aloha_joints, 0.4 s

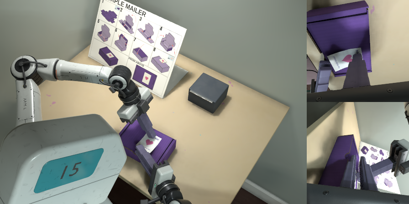R joints 98 27 -120 125 -49 -25 -120, 358 154 78, 18 97 -15, 29 10 95, 10. L joints 122 62 -112 115 -64 67 -24, 433 184 71, 13 -40 -91, 95 31 0, 0. Torso joints 196. Base. Camera 28 -338 1087, 39 49 -78, 77 -64 -1
[2.122, 1.081, -1.948, 2.004, -1.124, 1.170, -0.420, 0.00, 1.715, 0.468, -2.095, 2.188, -0.850, -0.433, -2.089, 0.08, 0.196, 0.000, 0.000, 0.000]

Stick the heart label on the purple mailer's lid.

[2.114, 1.080, -1.954, 2.003, -1.129, 1.163, -0.422, 0.00, 1.845, 0.437, -2.168, 2.299, -0.680, -0.525, -2.214, 0.00, 0.197, 0.000, 0.000, 0.000]
